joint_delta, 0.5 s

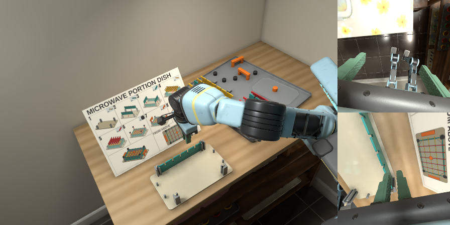R joints 156 -13 124 94 -126 -67 -76, 506 -453 98, 0 -1 -100, 22 -97 0, 14. L joints 156 46 -89 116 -56 102 -106, 387 193 248, 0 0 -100, 0 -100 0, 110. Torso joints 351. Base. Camera 615 199 905, -6 -71 -70, -97 21 -13

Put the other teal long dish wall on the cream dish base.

R465590350583560472571500 L499500499500499500500500 B500500500
